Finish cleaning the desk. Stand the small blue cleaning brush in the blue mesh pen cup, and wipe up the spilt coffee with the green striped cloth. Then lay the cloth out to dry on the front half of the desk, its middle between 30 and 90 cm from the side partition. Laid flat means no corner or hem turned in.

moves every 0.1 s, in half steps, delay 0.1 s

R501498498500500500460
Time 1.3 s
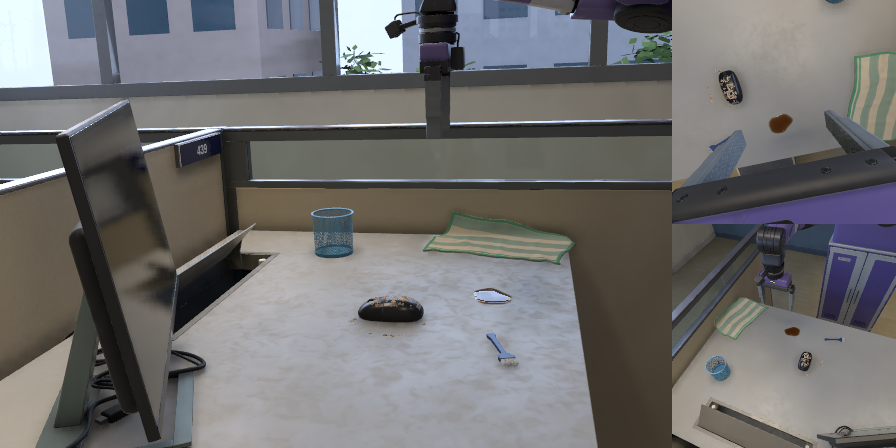C513 R547542563500600500527500596110e628488541

R501502492501504498460
R503510480499510497460
R506520466498518495460
R508528454496526492470
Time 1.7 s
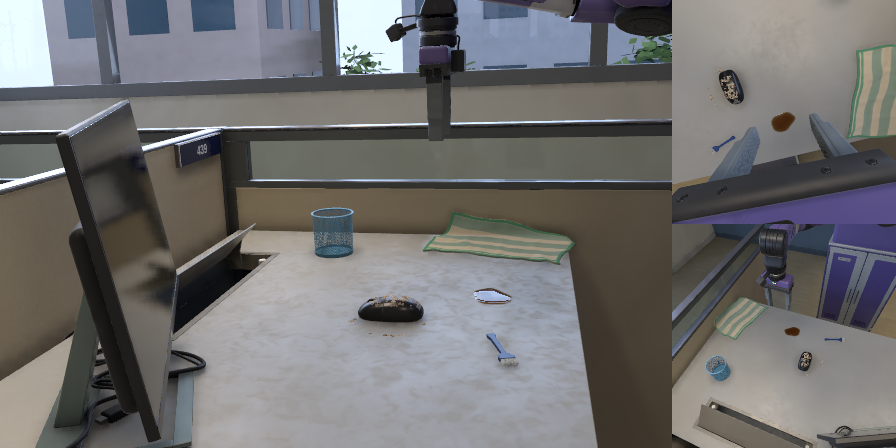C513 R548544560501600499533500595060e628489541

R509534446495530490500e498514493
R510536442495532490500e503498499
R511536440495532490500e501504496
R512536438493532491500e503502497
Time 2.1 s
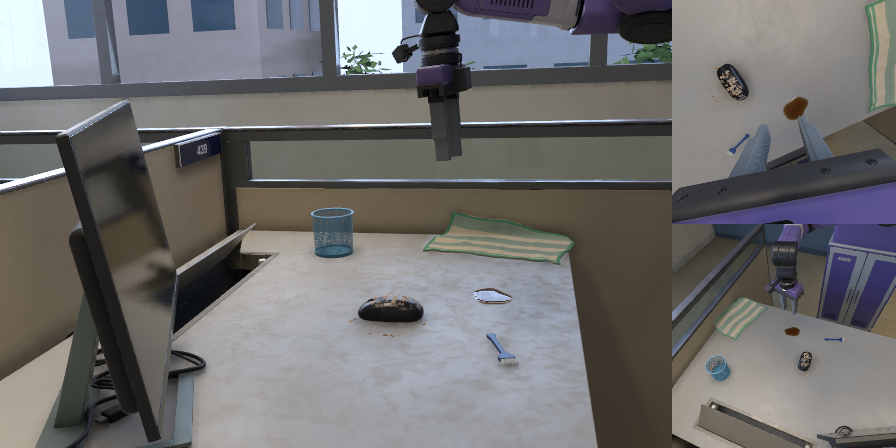C513 R550552549508600495553500585040e628492539

R509536440492532493500e505504493
R509536440492534493500e502520484
R507536439490534492500e500532477
R509536440490532492500e503514486
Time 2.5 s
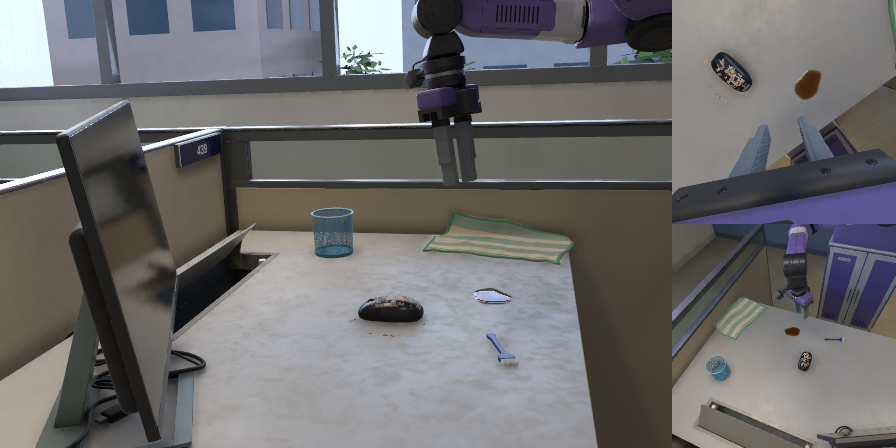C513 R553560536512598487573500569040e629494537

R509536440492532493500e507506488
R509536440491532495500e510520474
R507536439489532496500e513534458
R507536439489534496500e513536452
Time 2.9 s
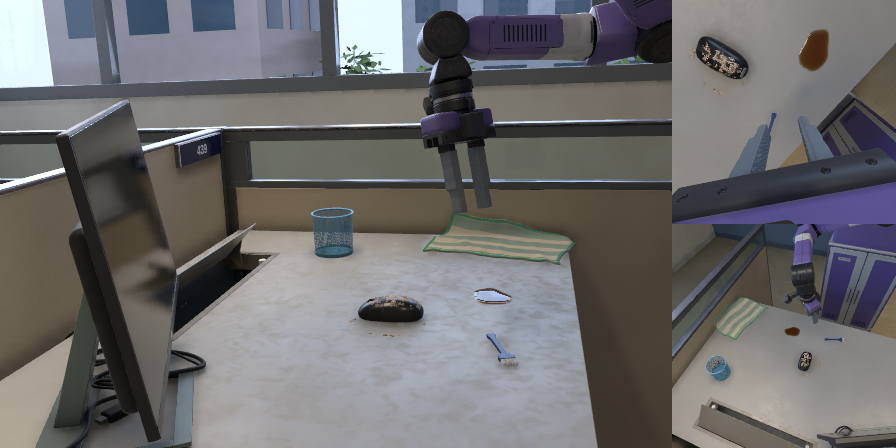C513 R555569523513597477587500549040e630498532

R505536438489534496500e515532448
R507536439489532496500
R507540439491532497500
R505548440490532498500
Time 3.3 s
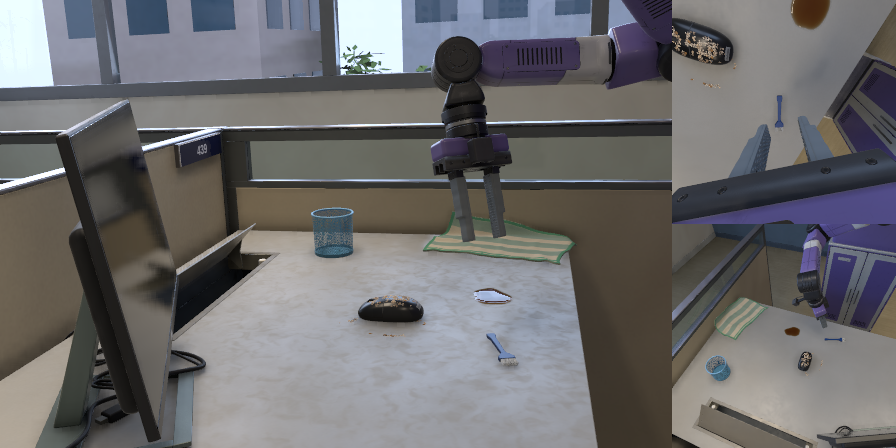C513 R557577509509594467597500525040e634506521

R503562450490528498500
R502578465492520499500
R503574480496510501500e499518474
R502556490500504500500e495512490
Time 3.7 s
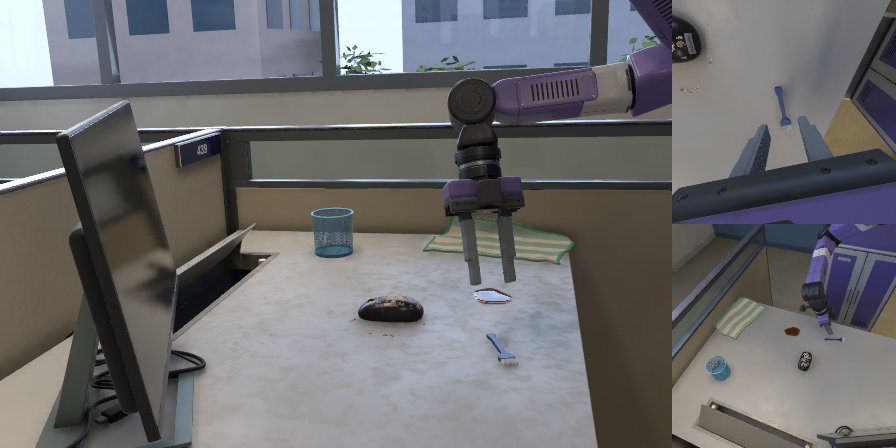C513 R558593500503591459600500507040e636512508

R501532498
R500510500
hold
R500498500
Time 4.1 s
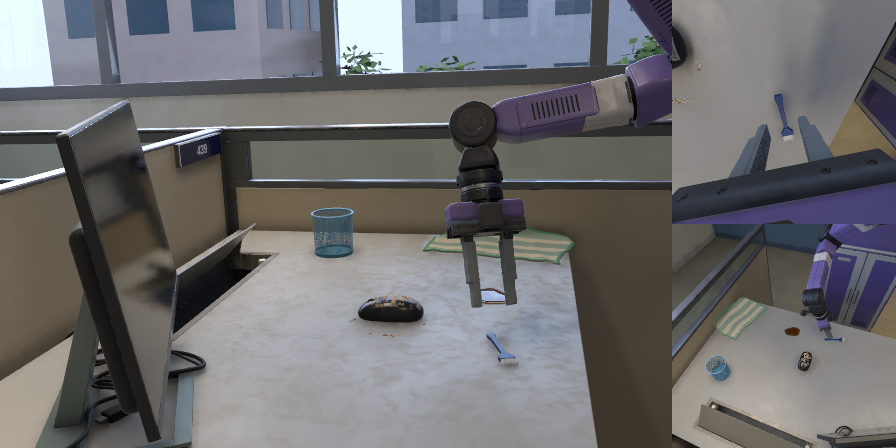C513 R558599499503591460600500506040e635514507

hold
R500512500
R500530500499502502500
R497544501499504502500
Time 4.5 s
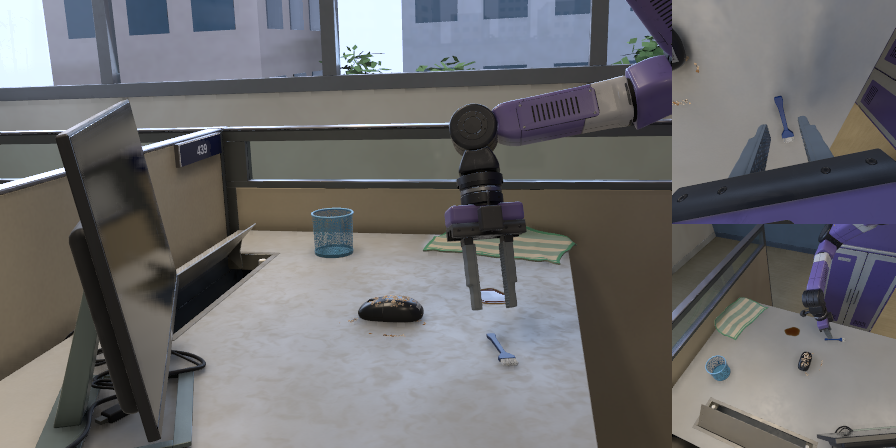C513 R558601499503592460600500506040e635514507

R497550501500504500500
R500542500
R500530500
R499516502
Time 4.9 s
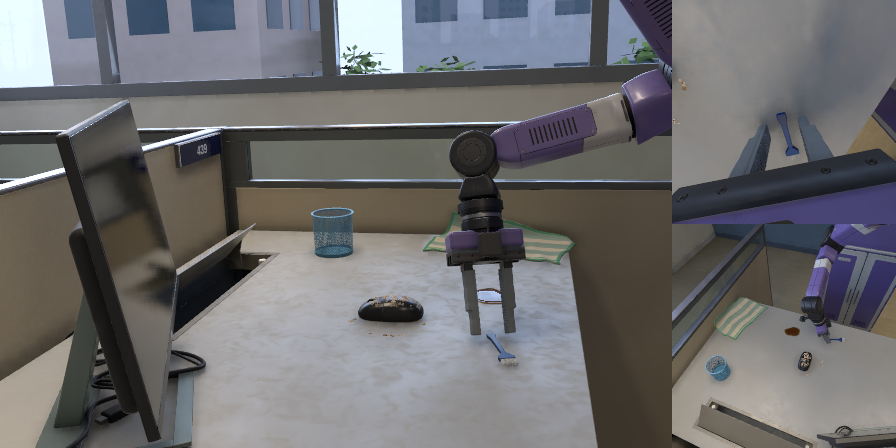C513 R557611499502591459600500504040e633518505

R500504500
hold
hold
R500504500500500500470
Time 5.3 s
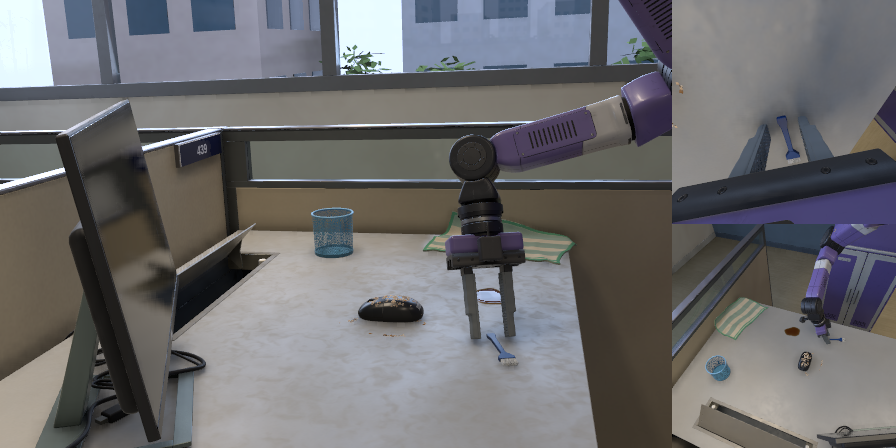C513 R557612499502591459600500504040e632518505

hold
hold
R500502500
hold
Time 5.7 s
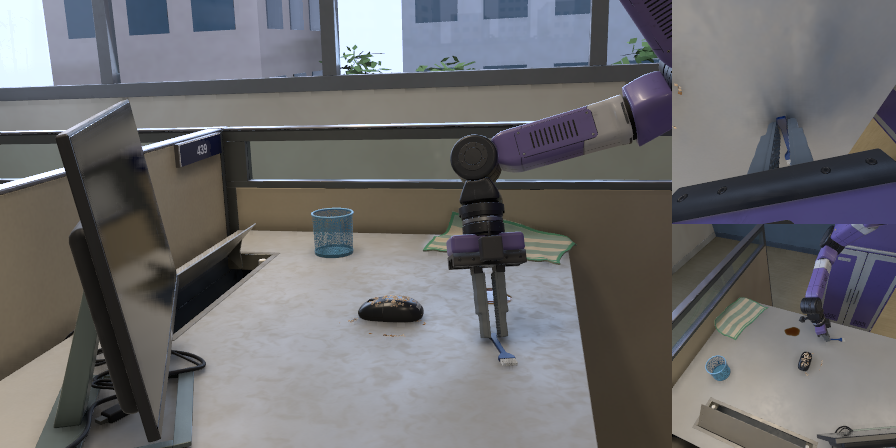C513 R558611500502591459600500504013e633518505

hold
hold
hold
R498480499e506490506
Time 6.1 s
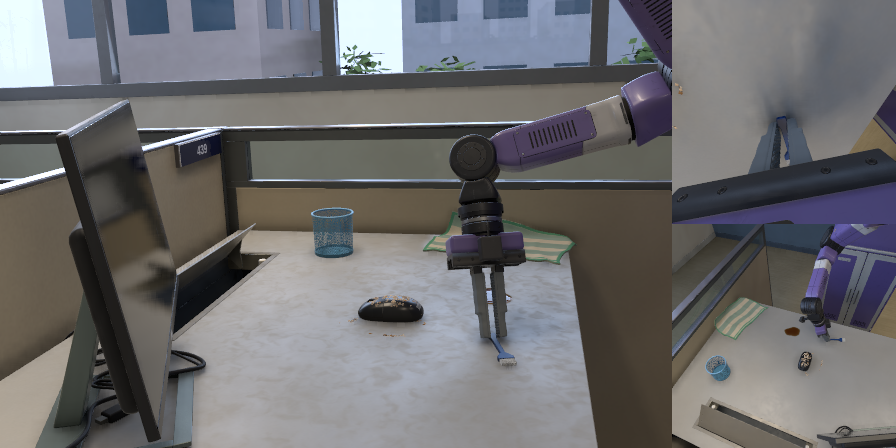C513 R558611500502591459600500504012e632518505

R498454499e514482507
R499424502e521476507
R497404503502500501500e520474509
R494396517506496500500e513472522
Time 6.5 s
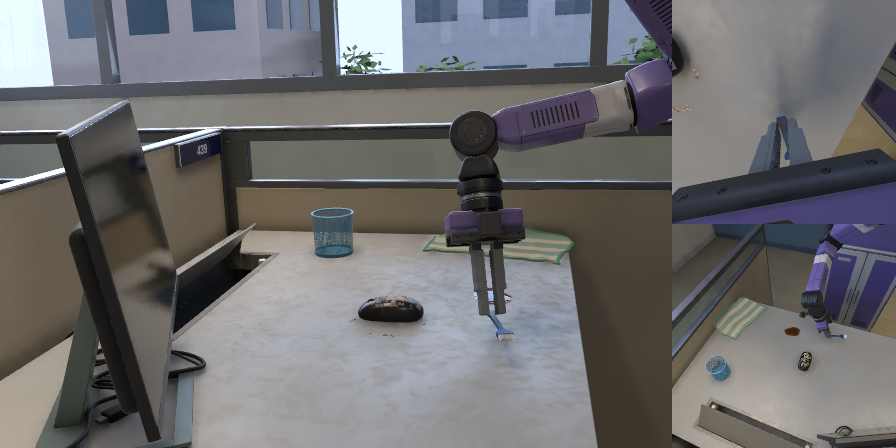C513 R557600500501592460600500504012e635515506

R487402536511492500500
R477418558515486501500
R470436578521482501500
R463456591525478503500
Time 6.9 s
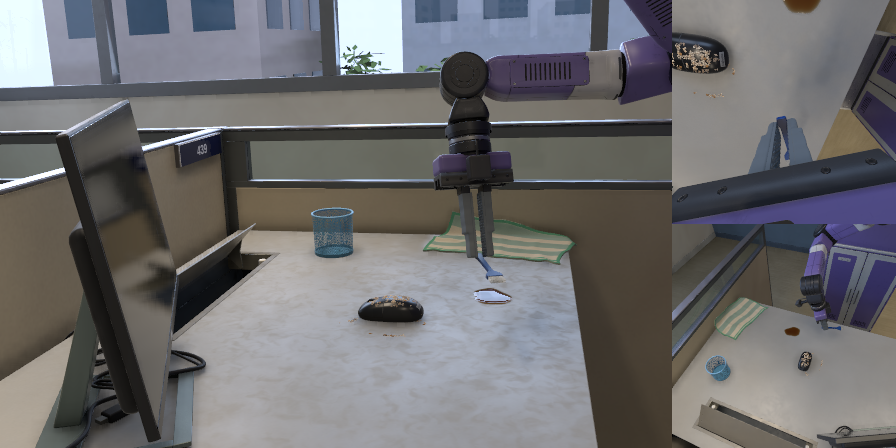C513 R553580510503595469599500512012e635510513

R458474598528478504500e463490567
R457484601530478506500e467484562
R456486603529478508500e472482554
R456486603529478508500e475482546
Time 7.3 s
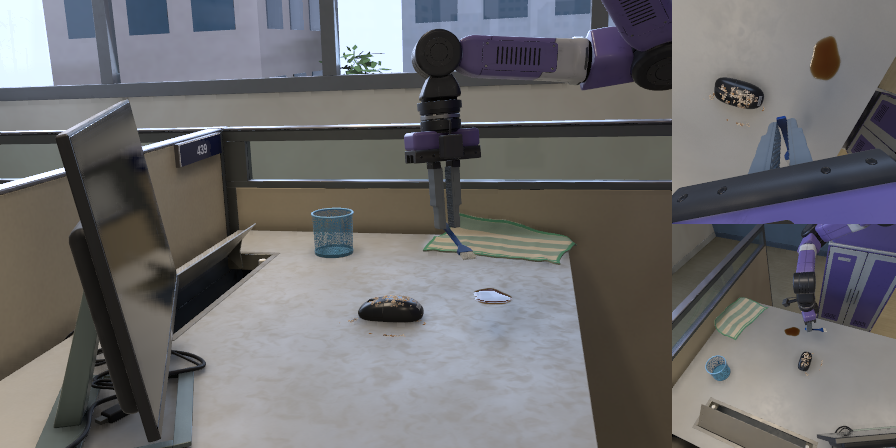C513 R544575531503599490596500528012e627508527

R457486601528476510500e479480539
R457486601528476510500e486480533
R457486601529478513500e490480528
R455484601529478515500e492480523
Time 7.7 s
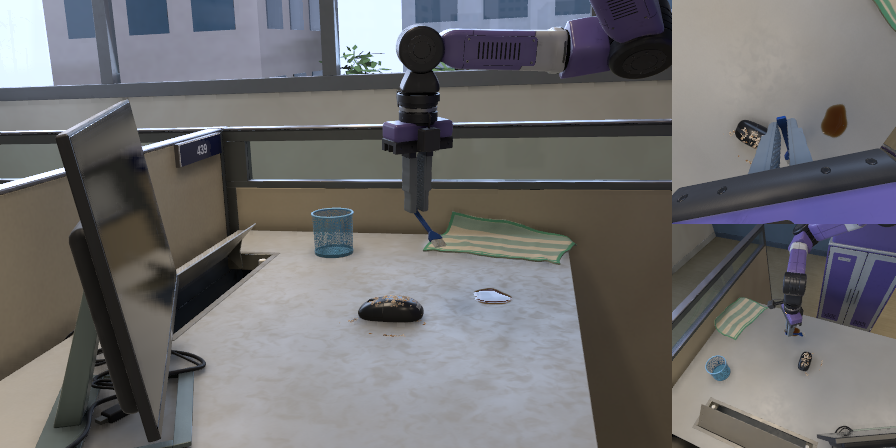C513 R534572553495599510590500544012e622504536

R455484601526478516500e493482519
R455484601526478516500
R453484600525476518500
R451482599525476520500
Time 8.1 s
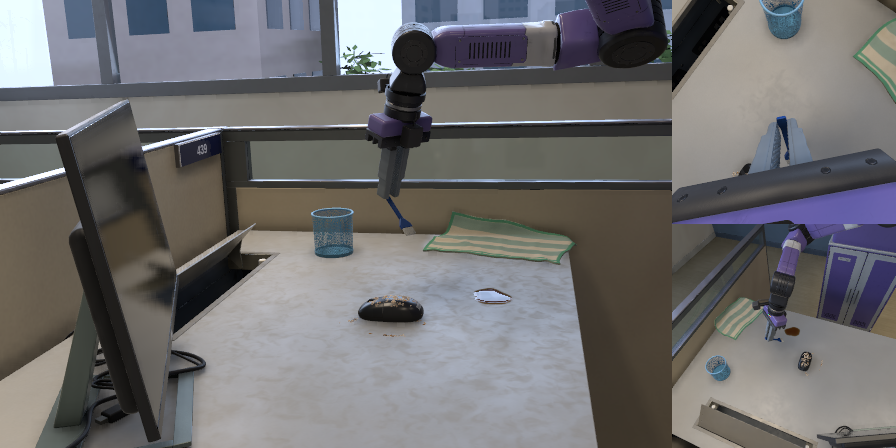C513 R523570574481595526581500558012e620500541

R454482598525478520500
R454482598525478520500e497490509
R454482598524478521500e493488512
R454480598522478523500
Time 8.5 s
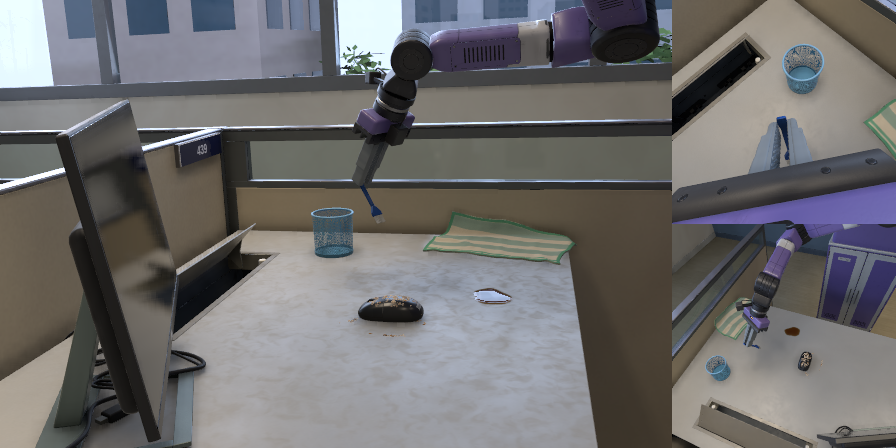C513 R512566596463585536570500571012e618498543

R453480594521476525500
R453480594519476524500
R456480592519478524500
R460482581515480523500
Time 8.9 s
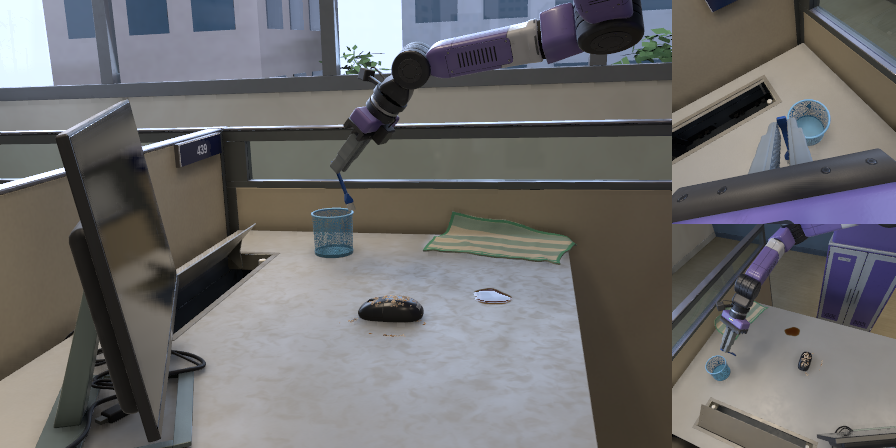C513 R501563616443572539556500583012e614495548

R467484569514484520500e467474533
R473488563513488517500e465496521
R481504546508490513500e468518507
R489510530505494510500e475526499
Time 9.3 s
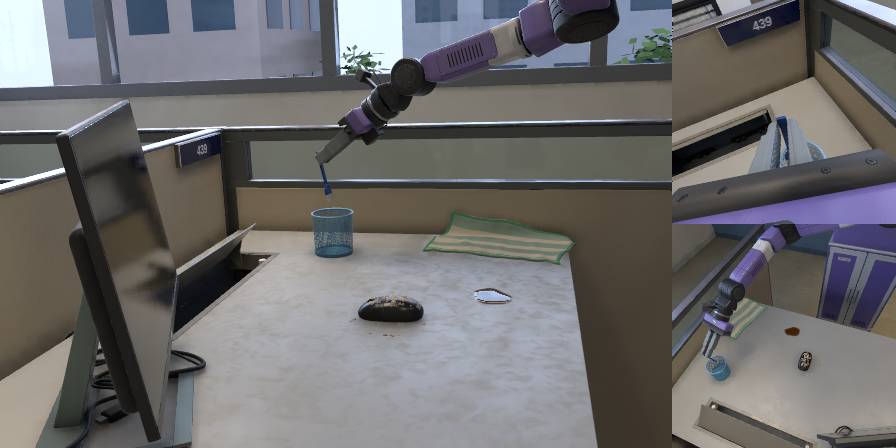C513 R494561631429560537546500589012e606490555

R495506513
R499502502502500501500
hold
hold
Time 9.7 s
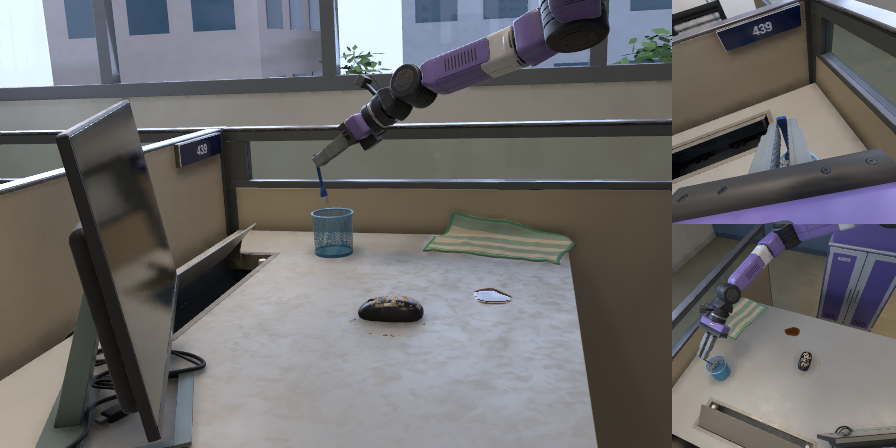C513 R493562633427557536544500590012e602494555

hold
R501496498
R501494496
hold
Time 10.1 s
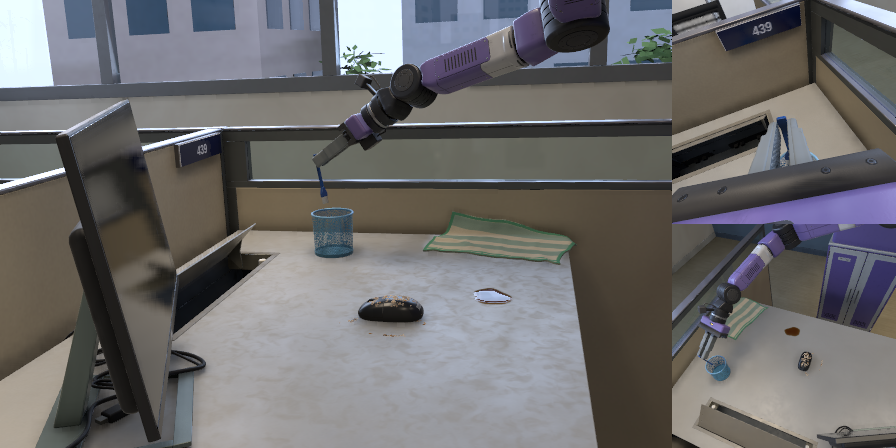C513 R493562633427557536545500590012e603494555

hold
hold
R501520498
R498546499
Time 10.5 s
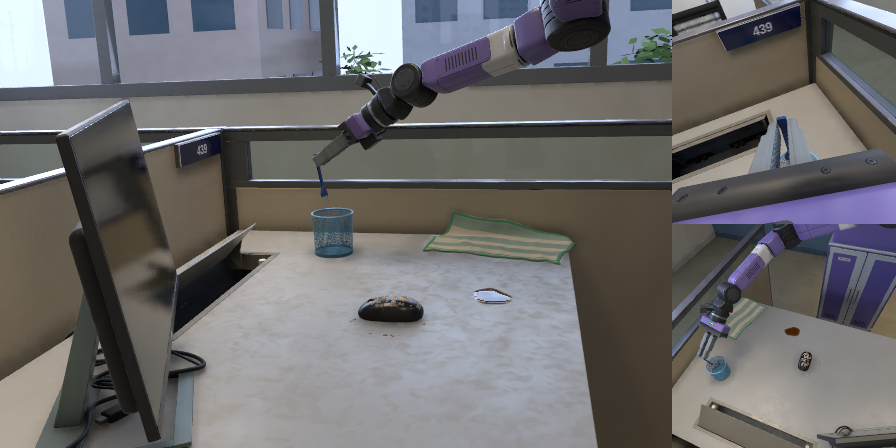C513 R493562633427557537545500590012e603493555

R496570499
R498582499
R498584499
R500574500
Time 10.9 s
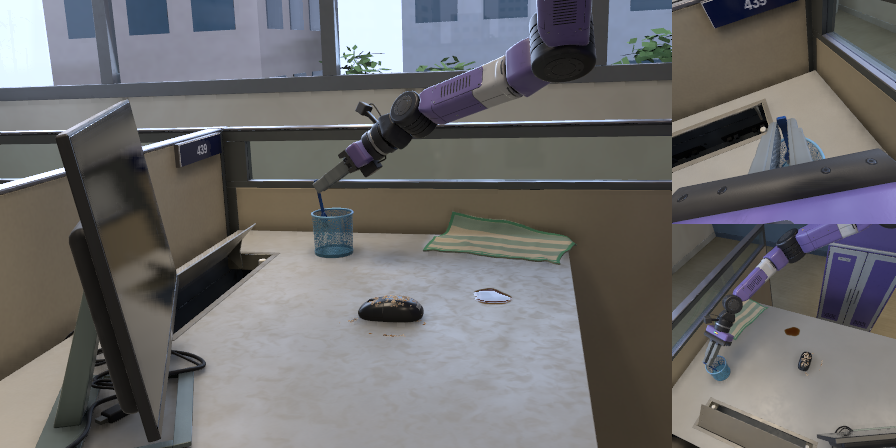C513 R492579633427557536544500590012e597505551

R501554498
R501534498
R500514500
hold
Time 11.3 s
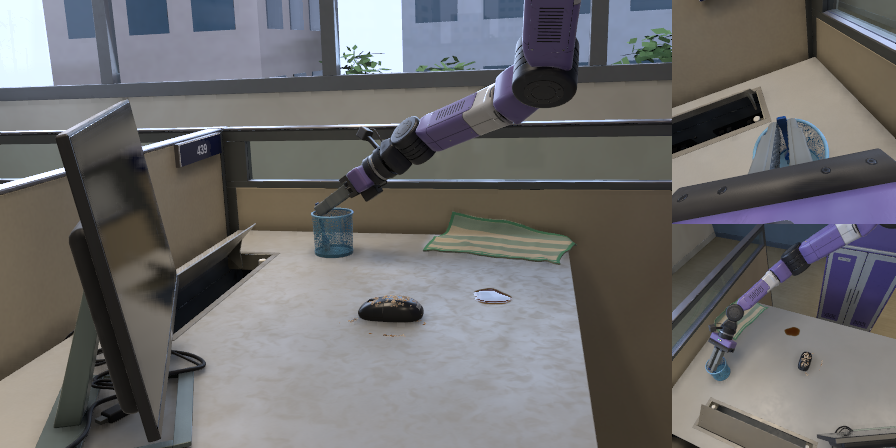C513 R492589633426557536544500590012e589515546

hold
R503500499501500498509
hold
hold
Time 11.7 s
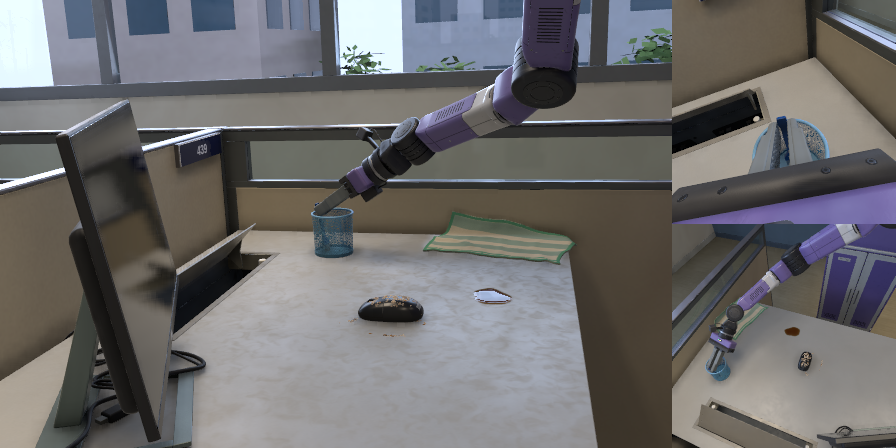C513 R492589633426557536544500590012e588515546

hold
R500496500500500500500
hold
R499498497
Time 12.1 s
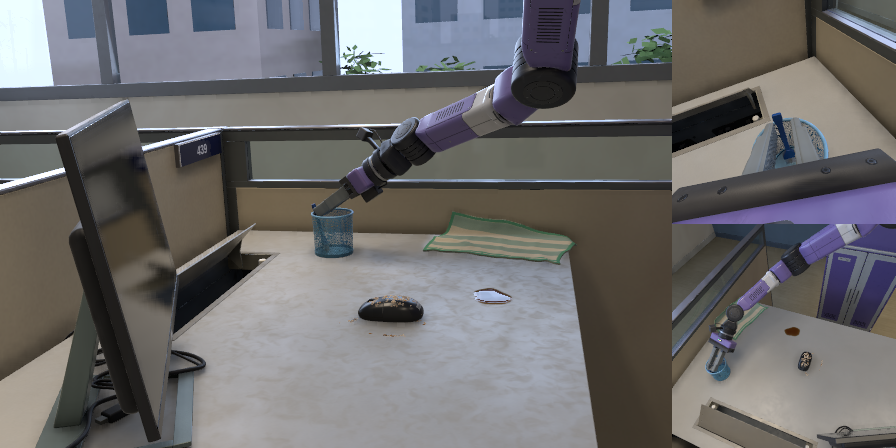C513 R492590633427557536544500590021e588515546

hold
hold
R511478493
R526460488
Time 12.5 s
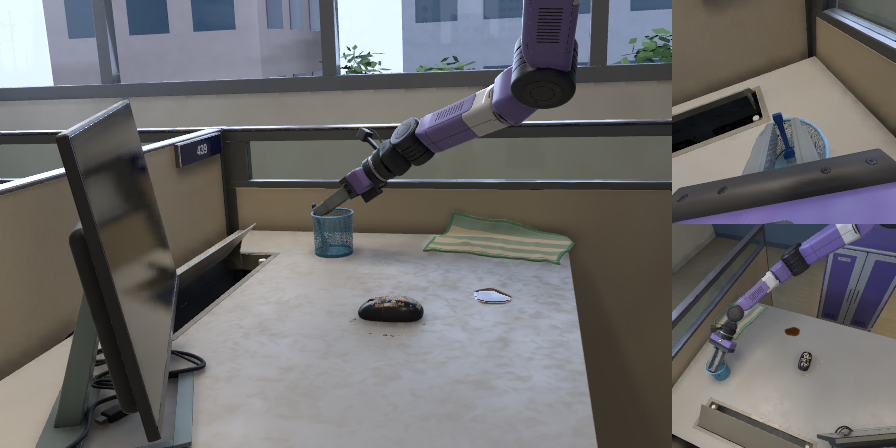C513 R492590633427557536544500590021e588515546

R543446481499500497500e575456506
R554446473497500497500e585444507
R576462472495500490500e584438503
R594486470491500484500e573442499
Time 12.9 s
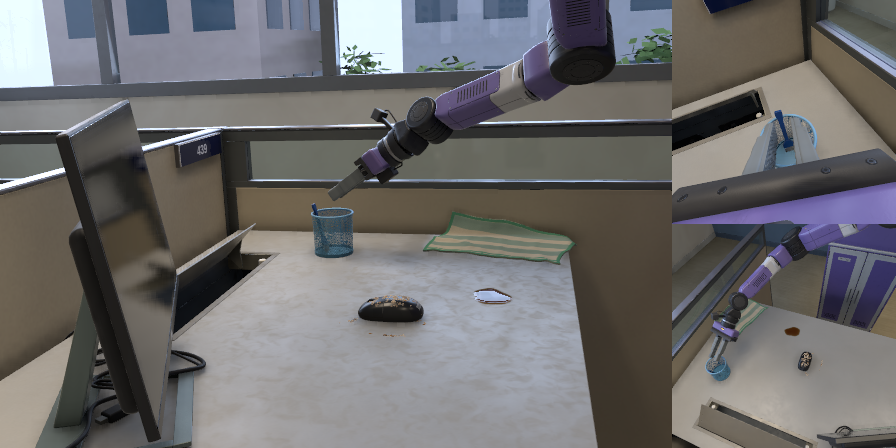C513 R503579629428560536545500589021e603506547

R602502471489500479500
R606510470487502478500
R606512470485502477500
R606510470485500476500
